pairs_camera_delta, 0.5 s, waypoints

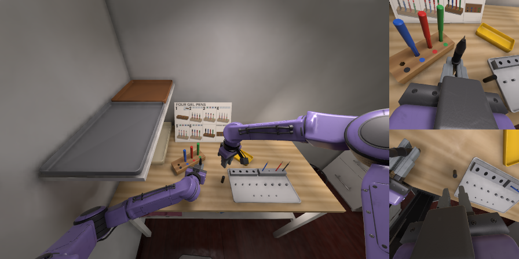R 156 167 644, 0 75 66, 83 -37 42, 22. L 32 204 715, 27 -16 95, 95 21 -23, 11. Base. Camera 1491, 0 -76 -65

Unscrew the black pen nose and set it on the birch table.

R: position x=-58 y=-45 z=-20 rotation rx=-0.4 ry=+27.7 rz=+23.9 | L: position x=+0 y=+0 z=+0 grip=-11 | base forward=+0 left=+0 turn_left=+0.0
